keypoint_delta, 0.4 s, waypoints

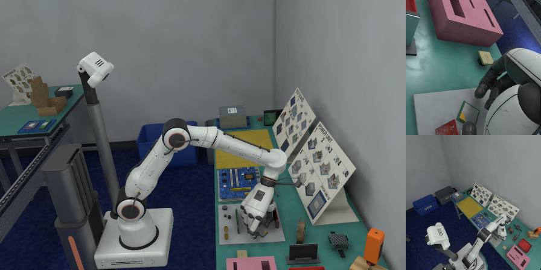R 145 1038 1115, -1 100 0, -67 -1 -75, 27, tips 23 33 155, 23 100 156, 9 62 106, -14 57 94, -30 56 85. Base. Camera 1048, -4 46 89, 100 9 0

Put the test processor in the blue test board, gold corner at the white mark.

R499515500497500497504500503t500500500i500500500m500500499r500500500l500500500 B500500500
